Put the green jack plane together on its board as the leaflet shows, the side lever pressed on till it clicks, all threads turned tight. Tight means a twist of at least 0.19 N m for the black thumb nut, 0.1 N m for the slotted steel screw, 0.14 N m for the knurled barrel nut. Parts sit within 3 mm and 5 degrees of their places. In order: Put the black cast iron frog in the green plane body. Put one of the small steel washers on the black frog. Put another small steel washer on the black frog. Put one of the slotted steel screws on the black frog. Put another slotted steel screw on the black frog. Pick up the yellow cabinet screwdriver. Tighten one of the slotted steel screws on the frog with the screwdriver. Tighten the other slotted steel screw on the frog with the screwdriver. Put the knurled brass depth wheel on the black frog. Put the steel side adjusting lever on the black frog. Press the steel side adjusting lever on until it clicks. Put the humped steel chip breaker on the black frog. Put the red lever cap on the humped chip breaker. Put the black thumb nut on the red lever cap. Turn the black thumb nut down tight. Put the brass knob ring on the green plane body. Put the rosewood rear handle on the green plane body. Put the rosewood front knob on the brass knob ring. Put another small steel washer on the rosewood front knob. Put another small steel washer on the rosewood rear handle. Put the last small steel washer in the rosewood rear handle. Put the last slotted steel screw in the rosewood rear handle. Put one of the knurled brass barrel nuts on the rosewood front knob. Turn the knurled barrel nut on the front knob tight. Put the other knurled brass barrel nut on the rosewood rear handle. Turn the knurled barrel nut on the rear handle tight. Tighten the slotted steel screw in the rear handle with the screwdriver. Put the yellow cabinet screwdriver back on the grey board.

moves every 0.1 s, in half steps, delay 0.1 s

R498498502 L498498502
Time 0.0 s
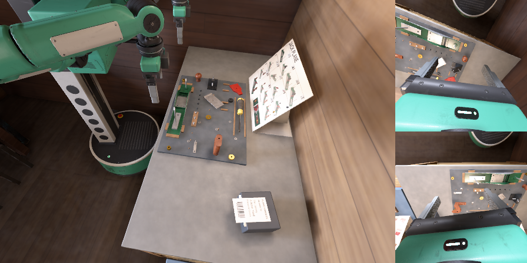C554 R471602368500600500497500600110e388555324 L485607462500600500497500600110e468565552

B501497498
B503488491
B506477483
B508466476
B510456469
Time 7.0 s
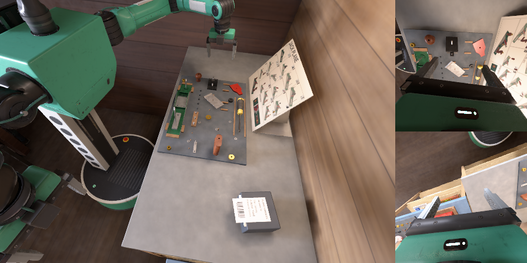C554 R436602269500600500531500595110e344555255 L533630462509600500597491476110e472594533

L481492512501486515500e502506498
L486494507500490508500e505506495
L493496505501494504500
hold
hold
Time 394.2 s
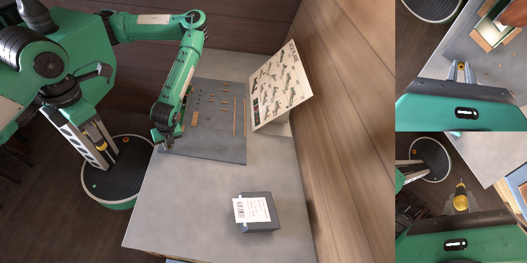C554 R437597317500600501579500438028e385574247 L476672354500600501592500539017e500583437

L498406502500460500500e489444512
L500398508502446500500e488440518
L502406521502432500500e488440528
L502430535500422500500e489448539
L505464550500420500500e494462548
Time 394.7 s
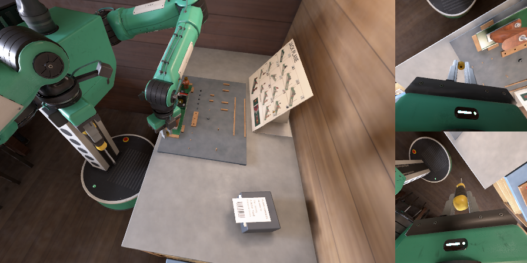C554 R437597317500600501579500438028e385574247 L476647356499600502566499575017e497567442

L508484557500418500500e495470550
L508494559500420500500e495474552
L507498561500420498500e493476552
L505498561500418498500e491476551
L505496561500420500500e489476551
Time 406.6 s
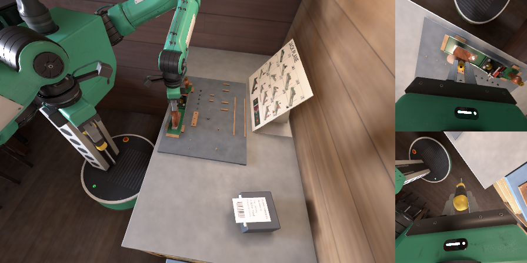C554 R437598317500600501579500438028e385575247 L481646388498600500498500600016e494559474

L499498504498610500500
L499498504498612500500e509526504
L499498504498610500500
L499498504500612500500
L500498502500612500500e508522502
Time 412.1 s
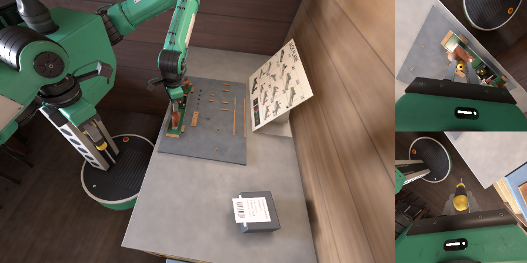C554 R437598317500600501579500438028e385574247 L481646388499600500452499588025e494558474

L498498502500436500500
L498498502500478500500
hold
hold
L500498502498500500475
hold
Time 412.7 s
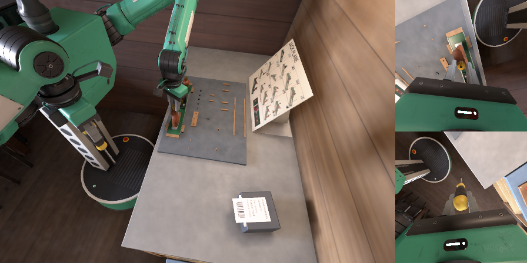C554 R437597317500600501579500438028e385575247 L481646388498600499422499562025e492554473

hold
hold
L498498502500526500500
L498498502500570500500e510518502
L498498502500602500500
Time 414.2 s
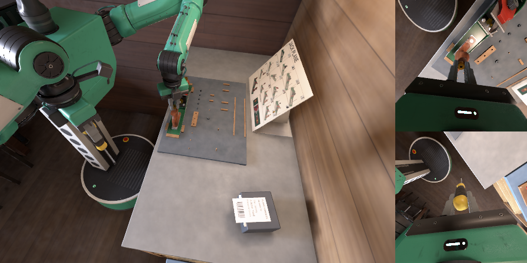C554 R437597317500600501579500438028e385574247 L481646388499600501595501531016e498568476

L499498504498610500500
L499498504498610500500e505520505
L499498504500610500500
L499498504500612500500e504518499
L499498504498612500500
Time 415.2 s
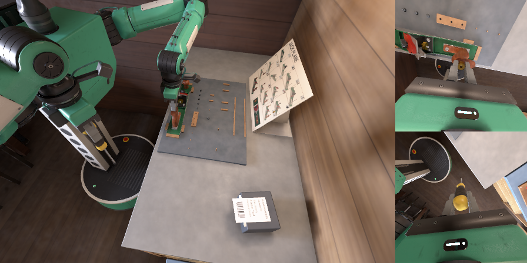C554 R437598317500600501579500438028e385574247 L481647388499600500479500402016e500579478

L500498502498610500500
L500498502498610500500
L500498502498612500500e503514507
L500498502498586500500
L500498502498540500500
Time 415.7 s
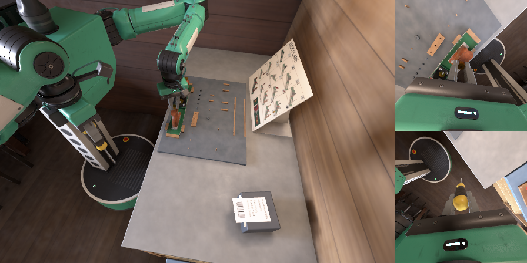C554 R437597317500600501579500438028e385574247 L481647388499600500404499471016e501583478

L500498502498510500500
hold
hold
L500498502498500500510
L500498502498500500509
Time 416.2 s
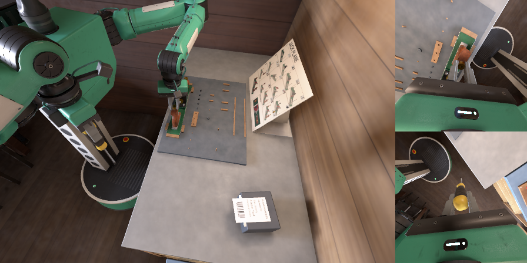C554 R437597317500600501579500438028e385574247 L481647388499600500401499489016e501583478

hold
hold
L498500502500474500500
L498500502500430500500e499492496
L498498502500400500500
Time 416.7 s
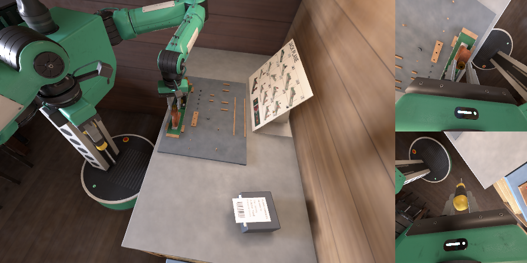C554 R437597317500600501579500438028e385574247 L481647388499600499404499474025e501583479

L497498503500392500500e497484495
L497498503500390500500
L498498502500388500500e497484493
L500498502500388502500
L500498502500388502500e497486497
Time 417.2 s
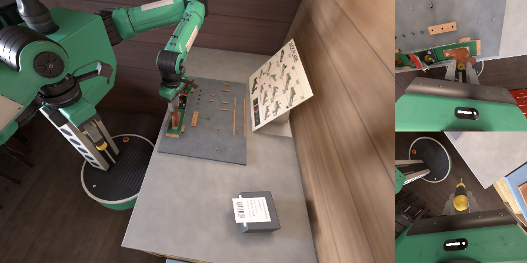C554 R437597317500600501579500438028e385574247 L481647388500600499463500407025e500579478

L499498504502390500500
L498498502502390500500
L498498502500388500500e497484495
L500498502500388500500
L499498504500390500500e496482499
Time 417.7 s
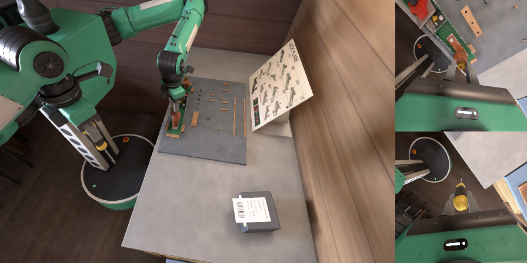C554 R437597317500600501579500438028e385574247 L481647388500600500571500430025e499574477

L498500502500388500500
L498498502500390500500e495482495
L500498502500390500500
L498498502500388502500e495480497
L497498503500390502500
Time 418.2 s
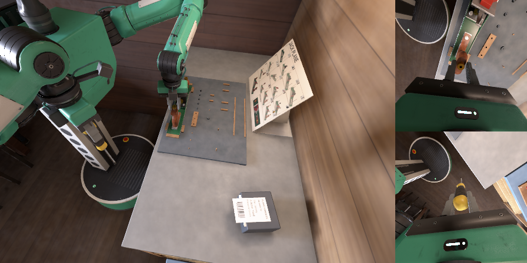C554 R437597317500600501579500438028e385574247 L481647388499600501596501528025e498568476

L500498502500390500500e493478496
L498500502500388500500
L498498502500390500500
L499498504500388500500e491476494
L500498502500388500500
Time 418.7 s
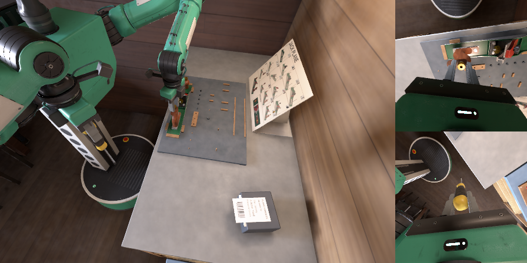C554 R437597317500600501579500438028e385575247 L481647388499600500524500597025e495562475

L498498502500388502500e490474492
L498498502500390502500
L497498503500390500500
L499498504500412500500e490476492
L500498502500460500500
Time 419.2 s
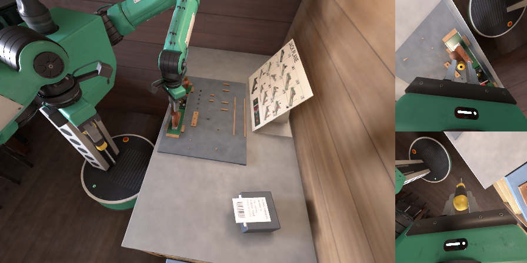C554 R437597317500600501579500438028e385574247 L481647388498600499428499570025e492555473

hold
L498500502500500500500
hold
hold
L497498503500500500475
hold
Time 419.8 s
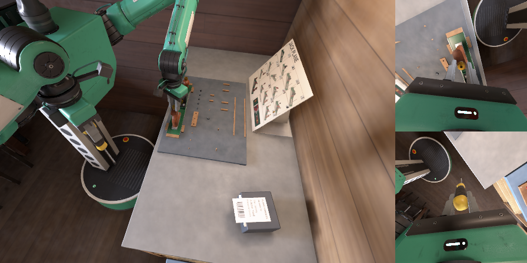C554 R437598317500600501579500438028e385574247 L481647388498600500422499562025e492554473

hold
hold
L498498502500526500500
L498498502498570500500
L498498502498600500500e512530509
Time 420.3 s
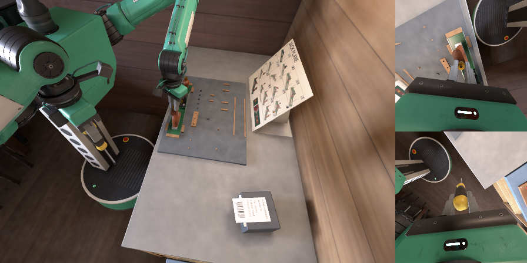C554 R437597317500600501579500438028e385574247 L481647388498600500427499568016e492555473

L497498503498612500500
L497498503498612500500
L497498503500612500500e512528503
L498498502500612500500
L498498502498612500500e509524504
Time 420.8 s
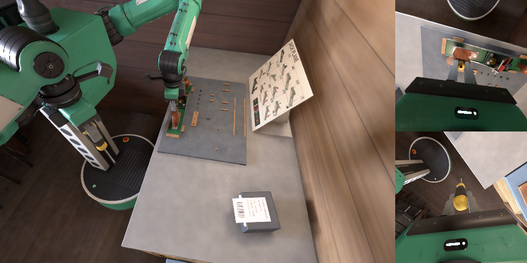C554 R437597317500600501579500438028e385574247 L481647388498600500519500598016e496563475

L497498503498612500500
L497498503498610500500
L499498504500610500500e507522504
L499498504500610500500
L499498504498610500500e505520503
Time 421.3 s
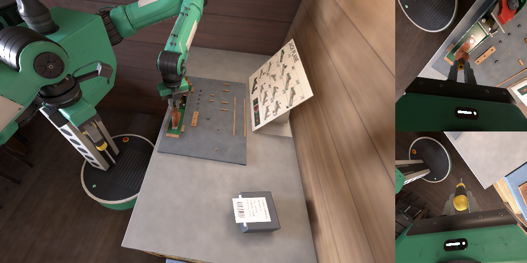C554 R437597317500600501579500438028e385574247 L481647388499600501598501522016e498570476

L499498504498612500500
L499498504500610500500
L499498504500610500500e504518501
L499498504498612500500
L500498502498610500500e503516503
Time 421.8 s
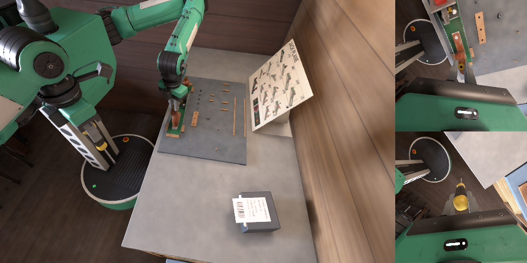C554 R437598317500600501579500438028e385574247 L481647388499600501574501433016e499574477

L499498504498610500500
L500498502498612498500e503516503
L499498504498612498500
L499498504498610500500e502514502
L499498504500612500500
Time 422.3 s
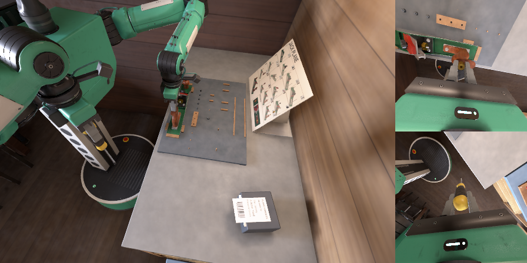C554 R437598317500600501579500438028e385574247 L481647388500600500468500405016e500580478

L500498502498610500500
L500498502498612500500e503518505
L500498502498612500500
L500498502498584500500
L500498502498540500500
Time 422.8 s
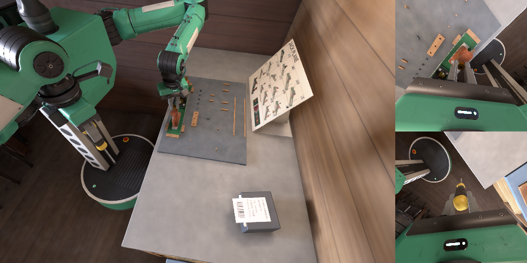C554 R437597317500600501579500438028e385574247 L481647388499600499402499479016e501584478

hold
hold
L500498502500500500510
L500498502500500500509e498490498
Le498490498
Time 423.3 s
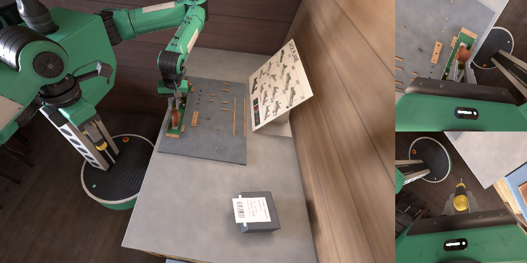C554 R437597317500600501579500438028e385574247 L481647388499600499401499489017e501584478

hold
L497498503500492500500
L497498503500452500500
L498498502500410500500
L498500502500390500500e498488498
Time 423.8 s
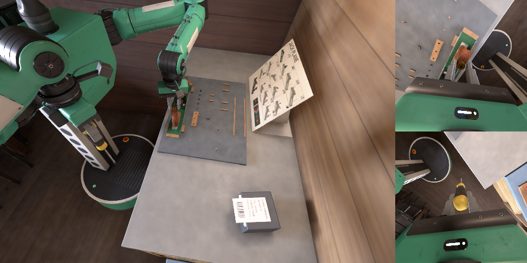C554 R437597317500600501579500438028e385574247 L481647388499600499403499474025e501583478

L498500502500386500500
L498498502500386500500
L500498502500388500500e497482497
L500498502500388500500
L497498503500388500500
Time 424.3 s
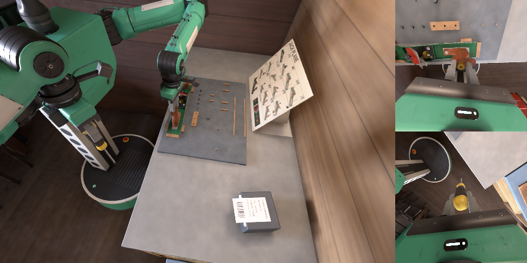C554 R437598317500600501579500438028e385574247 L481647388500600499476499403025e500579478

L497498503500388500500e497486495
L500498502502388500500
L500498502502388500500e497482495
L498498502500390500500
L498498502500388500500e497482497
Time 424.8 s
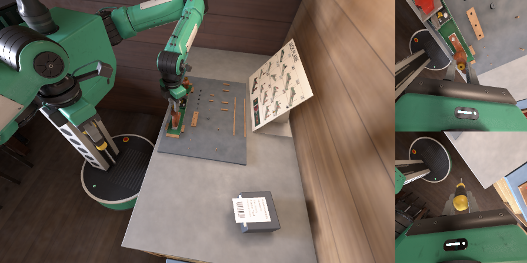C554 R437597317500600501579500438028e385575247 L481647388500600501574501432025e499574477

L497498503500388502500
L499498504500388500500e496482501
L500500502500386500500
L498498502500388500500e495480497
L498498502500386500500
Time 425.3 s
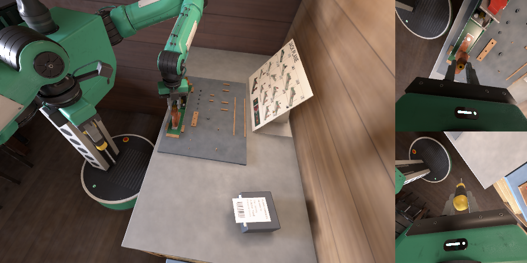C554 R437597317500600501579500438028e385574247 L481647388499600501595501531025e498570476

L498498502500388500500e493478496
L499500504500388502500
L500498502500386500500e491474494
L500498502500396500500
L498498502500436500500
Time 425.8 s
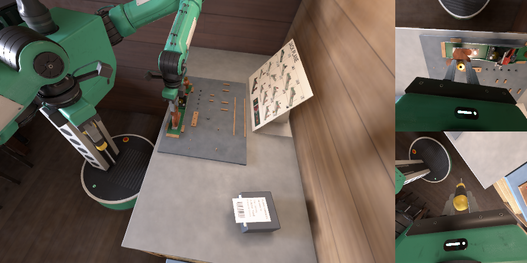C554 R437597317500600501579500438028e385574247 L481647388499600500507500600025e495561475

L498498502500478500500
L498498502
hold
L498498502500502500475
L500498502
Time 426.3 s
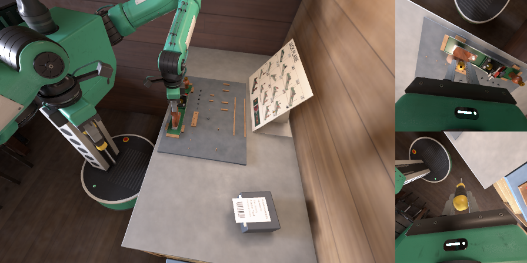C554 R437597317500600501579500438028e385574247 L481647388499600500488500599023e495561474

hold
hold
L500498502498508500500
L500498502498548500500
L500498502498592500500e507520504
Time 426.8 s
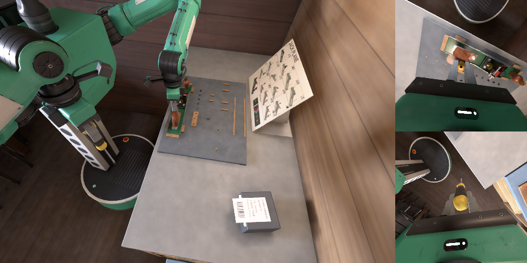C554 R437597317501600501579500438028e385574247 L481647388498600500496500600016e496563475

L500498502498612500500
L500498502498614500500
L500498502498614500500e507524504
L500498502498614500500
L500498502498616500500e506522501
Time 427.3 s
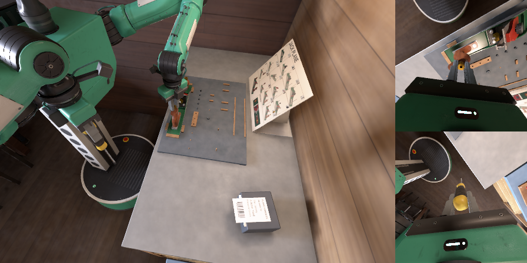C554 R437597317500600501579500438028e385574247 L481647388499600501585501553016e498569476

L500498502498614500500
L500498502498616500500
L500498502498616500500e505520503
L498498502498616500500
L498498502498608500500
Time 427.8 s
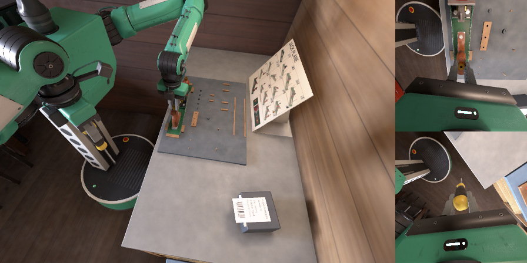C554 R437597317500600501579500438028e385574247 L481647388499600501591501459016e499573477

L498498502498582500500e502512500
L498498502498556500500
L498498502500544500500
L498498502500540500500
L498498502498540500500
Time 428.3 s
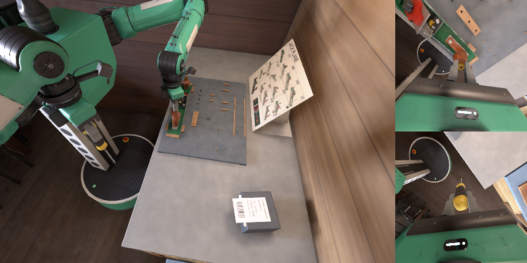C554 R437597317500600501579500438028e385574247 L481647388500600500542501409016e500576477

L498498502498538500500
L498498502500530500500
L498498502500520500500e500498500
L498498502500496500500
hold
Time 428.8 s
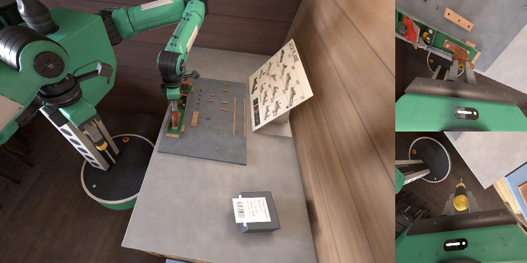C554 R437597317500600501579500438028e385575247 L481647388500600500514500401016e500577477

hold
hold
hold
L498498502498514500500
L498498502498526502500
L498498502500532502500
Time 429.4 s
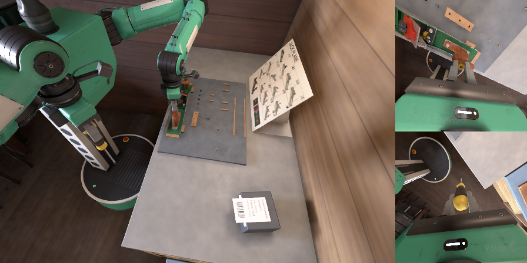C554 R437597317500600501579500438028e385574247 L481647388500600500514500401016e500578477

L498498502500534500500
L498498502498534500500
L498498502498532500500
L498498502500520500500
hold
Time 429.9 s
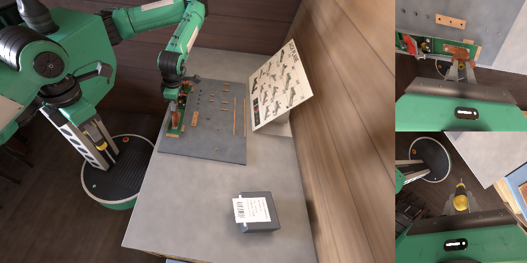C554 R437597317500600501579500438028e385574247 L481647388499600500485500401016e500580478

hold
R503498513500498500500 L500498502498502500511
R512498527500496500500 L500496502
R526496551500492500500 L500488502
R537496574500488500500 L499478504500500500500
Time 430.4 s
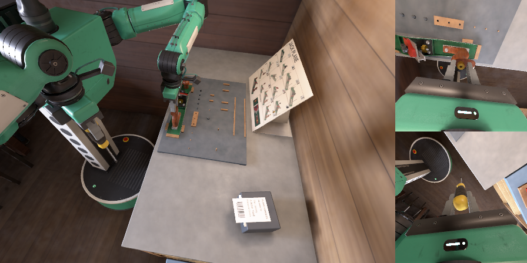C554 R438597319500600501579501439028e388573248 L481647388499600499482499402027e500580478

R548496597500486500500e602462549 L501466506500496500500
R558496611500484498500e611458563 L502460511500492500500
R560496618498482498500e615464574 L510470529500484500500
R560496618500480498500e610470586 L522484550500476500500
R560496620500480498500e603476590 L535490573500464500500
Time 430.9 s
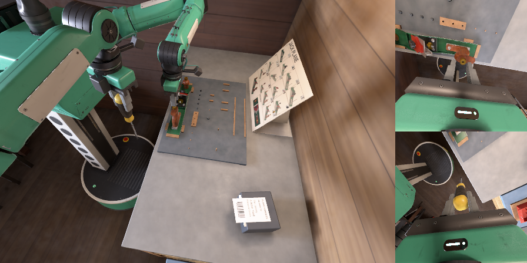C554 R454597348500600501588500453028e421562268 L483639392499600500491499400027e498576485

R560496618500482498500e595482597 L546490590500456500500
R560498618500482498500e586486601 L551490603502452500500
R562498618500480498500e581490608 L554488608502448498500
R561496614500480498500e570492610 L553488606500446498500
R558498609500482498500 L553490606502446498500
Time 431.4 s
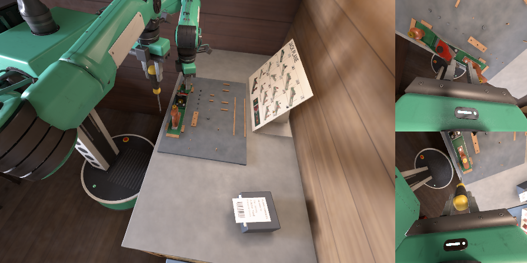C554 R471596381500600500595500470028e444557296 L496636418499600499534500406027e486579513

R552512597500484498500 L553490606502448498500
R542530579502488498500 L550490601502450498500e448514570
R524556542502492498500 L543490585502458498500e455508554
R506576510 L533490565502466498500
R499584496 L522492542502476500500
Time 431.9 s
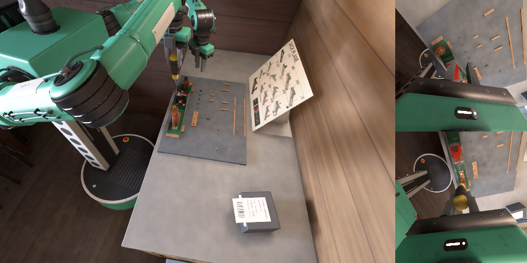C554 R482606402500600501598500481028e454563312 L510634445500600500572500431027e473583531

R497576495 L513494525500486500500
R497558497
R498534500 L499498504
R496514499
hold
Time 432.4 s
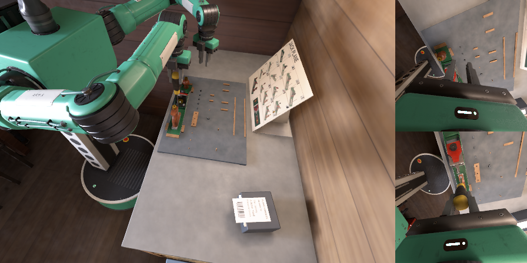C554 R482622401500600501598500481028e456570311 L513634451500600500579500438027e471584533

hold
hold
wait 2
R497498497
R495498495 L495498495
hold
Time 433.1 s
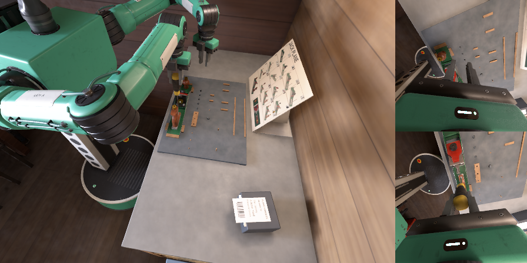C554 R482622401500600501598500481028e456570311 L513634450500600500578500438027e471584533

hold
R498498498
hold
hold
R497504497
R497510497498500500500
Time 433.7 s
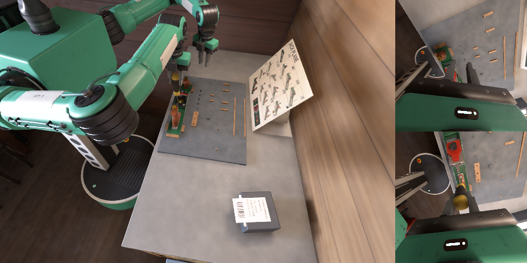C554 R482623400500600501598500481028e456570310 L512634450500600500578500438027e471584533

R497510497
R496506499
R496504499
hold
L498498498
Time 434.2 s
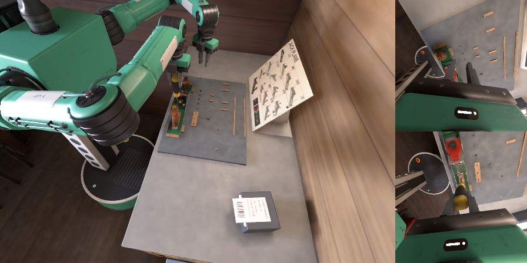C554 R482624400501600500598499481028e456571311 L512634450500600500578500438027e471584533

hold
hold
hold
R496502499500492500500
R496500499500486500500
R496500499502506500500
